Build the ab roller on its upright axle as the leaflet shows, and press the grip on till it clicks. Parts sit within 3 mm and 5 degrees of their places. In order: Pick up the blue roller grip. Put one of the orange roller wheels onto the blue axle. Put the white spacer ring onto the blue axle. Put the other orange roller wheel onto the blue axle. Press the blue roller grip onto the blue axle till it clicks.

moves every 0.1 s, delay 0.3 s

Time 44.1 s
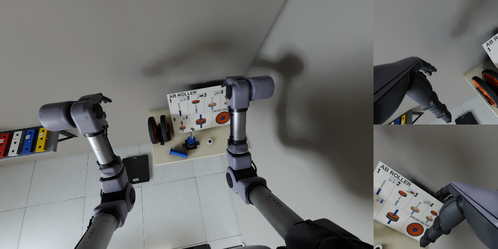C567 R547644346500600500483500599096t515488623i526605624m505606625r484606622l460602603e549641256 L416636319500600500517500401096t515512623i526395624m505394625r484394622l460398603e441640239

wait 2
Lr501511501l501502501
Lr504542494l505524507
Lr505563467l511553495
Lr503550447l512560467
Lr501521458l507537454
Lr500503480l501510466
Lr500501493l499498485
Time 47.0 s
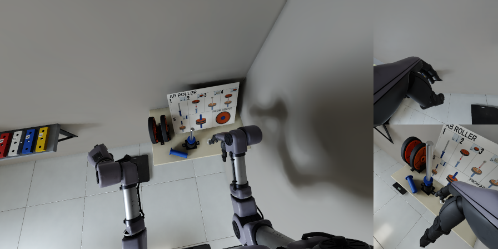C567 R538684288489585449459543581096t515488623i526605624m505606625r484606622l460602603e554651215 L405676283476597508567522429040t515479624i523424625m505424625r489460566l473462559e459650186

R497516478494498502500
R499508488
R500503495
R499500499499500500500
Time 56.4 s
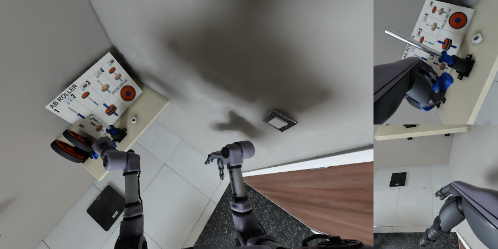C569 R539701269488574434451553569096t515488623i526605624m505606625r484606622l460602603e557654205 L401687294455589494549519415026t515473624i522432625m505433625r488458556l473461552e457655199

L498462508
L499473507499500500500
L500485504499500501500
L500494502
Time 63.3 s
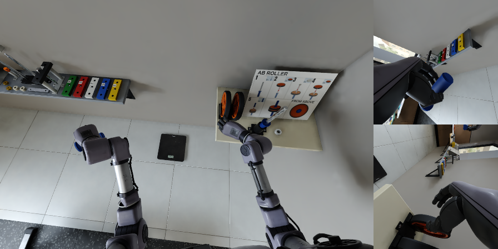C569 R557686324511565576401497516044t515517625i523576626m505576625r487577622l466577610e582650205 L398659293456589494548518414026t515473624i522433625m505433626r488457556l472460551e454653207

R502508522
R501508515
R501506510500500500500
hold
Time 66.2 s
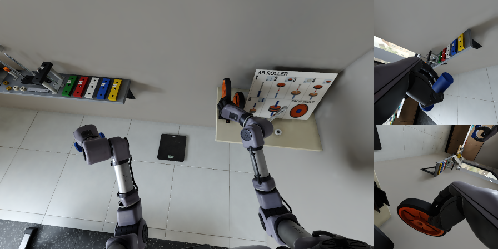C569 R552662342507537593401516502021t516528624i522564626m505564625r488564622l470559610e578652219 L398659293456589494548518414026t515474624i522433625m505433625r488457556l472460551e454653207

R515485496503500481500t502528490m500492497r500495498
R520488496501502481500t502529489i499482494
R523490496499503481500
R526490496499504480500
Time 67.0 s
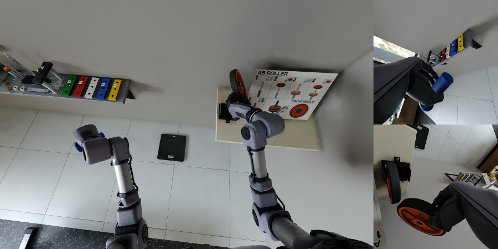C569 R563647339519521596424565501021t515528624i522564626m505565625r488564622l470559610e574652222 L398659293456590494548518414026t515474624i522433625m505433625r488457556l472460551e454653207

R528477494500506480500
R526479491500505481500
R526481487500506481500
R526488480500507481500
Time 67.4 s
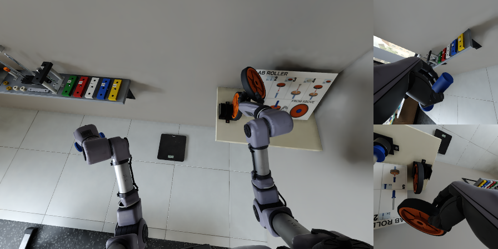C569 R576639337531516594445583504021t515528624i522564626m505564625r488564622l470559610e575652225 L398659293456590494548518414026t515474624i522433625m505433625r488457556l472460551e454653207

R525496474499509483500t502528490r500496499
R525503469498510483500
R525509464496511483500
R522514465496510485500
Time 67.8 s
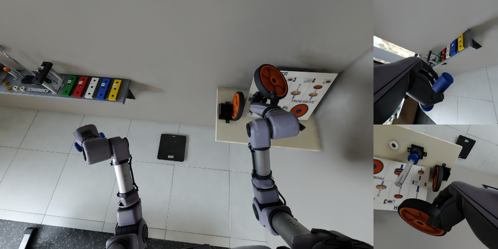C569 R588631330543505590473596507021t515528624i522564626m505564625r488564622l470559610e574652223 L398659293456590494548518414026t515474624i522433625m505433625r488457556l472460551e454653207

R517517470497508488500 Lt501481495
R511516480499505492500t503527490i499483494m500493497
R505514490500503496500
R502510496
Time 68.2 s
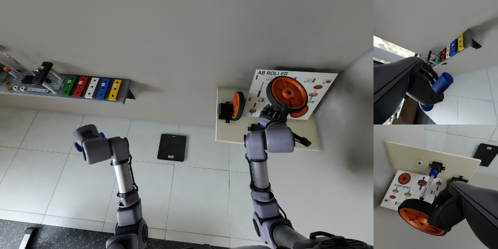C569 R598634317554500584494600504021t515528624i522564626m505564625r488564622l470559610e574653212 L398659293456590494548518414026t515474624i522433625m505433625r488457556l472460551e454653207

hold
Rt503528489
hold
hold
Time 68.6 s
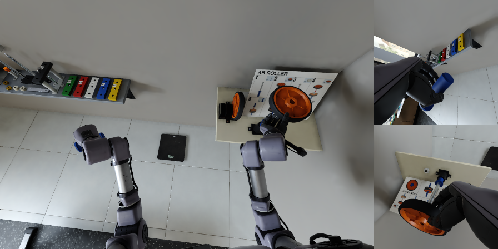C569 R601640311558497581502600503021t515528624i522564626m505564625r488564622l470559610e574652204 L398659293456589494548518414026t515474624i522433625m505433625r488457556l472460551e454653207

hold
R500500501500500499500
R500502500t503529489m500492497
R500503499500500499500
R501504499499500498500
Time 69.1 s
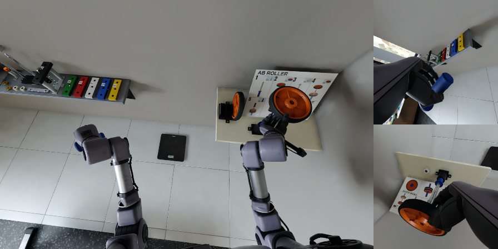C569 R601640311558497581501600503021t515528624i522564626m505564625r488564622l470559610e574652203 L398659293456589494548518414026t515474624i522433625m505433625r488457556l472460551e454653207

R501505499
R501505500
R500505500
R500504500
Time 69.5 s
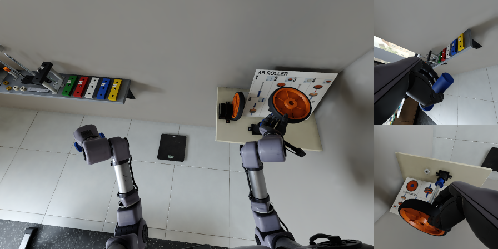C569 R601641310558497581503600501021t515528624i522564626m505564625r488564622l470559610e573652203 L398659293456589494548518414026t515474624i522433625m505433625r488457556l472460551e454653207

R500505500
R500505500
R500505500
R500505500
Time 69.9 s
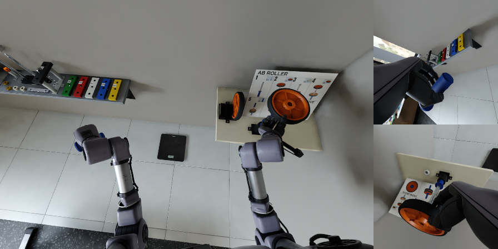C569 R601644310558497581504600501021t515528624i522564626m505564625r488564622l470559610e573652202 L398659293456589494548518414026t515474624i522433625m505433625r488457556l472460551e454653207

R500504500
R501502500
hold
hold
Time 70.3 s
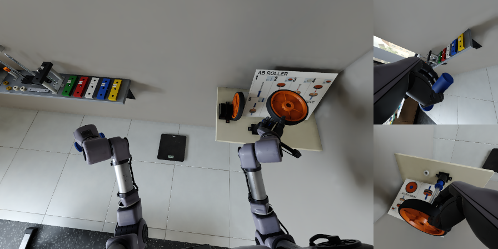C569 R601646310558497581504600501021t515528624i522564626m505564625r488564622l470559610e573652200 L398659293456589494548518414026t515474624i522433625m505433625r488457556l472460551e454653207

hold
R500507501
R500516501
R500528500
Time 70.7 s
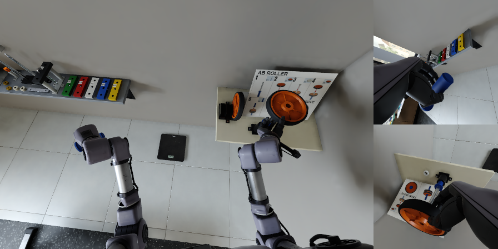C569 R601647310558497581504600501021t515528624i522564626m505564625r488564622l470559610e573652200 L398659293456589494548518414026t515474624i522433625m505433625r488457556l472460551e454653207

R500536500
R500543500
R499544500
R499543499
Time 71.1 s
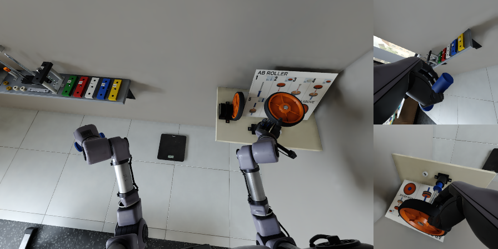C569 R601653311558497581504600501021t515528624i522564626m505564625r488564622l470559610e573651198 L398659293456589494548518414026t515474624i522433625m505433625r488457556l472460551e454653207

R500543499
R500539500 Lt502480494
R500532500
R500522500
